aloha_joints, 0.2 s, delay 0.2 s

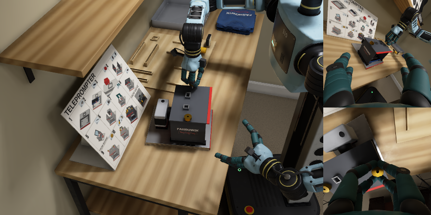R joints 81 29 -83 108 84 -95 -157, 411 -52 178, 0 0 -100, -57 -82 0, 0, tips 19 -6 130, 19 8 131, -19 8 131, -19 -5 131. L joints 87 124 -120 125 -13 54 -173, 314 292 214, 48 -85 -20, -68 -51 53, 112, tips 19 66 131, 19 -66 131, -19 -66 131, -19 66 131. Torso joints 703. Base. Camera 521 958 1024, 1 -72 -69, -100 3 -5
[1.517, 2.159, -2.090, 2.184, -0.226, 0.940, -3.012, 1.00, 0.019, 0.066, 0.131, 0.019, -0.066, 0.131, -0.019, -0.066, 0.131, -0.019, 0.066, 0.131, 1.418, 0.506, -1.449, 1.885, 1.458, -1.658, -2.740, 0.00, 0.019, -0.006, 0.130, 0.019, 0.008, 0.131, -0.019, 0.008, 0.131, -0.019, -0.005, 0.131, 0.703, 0.000, 0.000, 0.000]

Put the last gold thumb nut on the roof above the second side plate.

[1.516, 2.159, -2.090, 2.184, -0.226, 0.940, -3.012, 1.00, 0.019, 0.066, 0.131, 0.019, -0.066, 0.131, -0.019, -0.066, 0.131, -0.019, 0.065, 0.131, 1.416, 0.514, -1.448, 1.892, 1.458, -1.657, -2.741, 0.00, 0.019, -0.004, 0.129, 0.019, 0.003, 0.128, -0.019, 0.004, 0.129, -0.019, 0.000, 0.129, 0.703, 0.000, 0.000, 0.000]
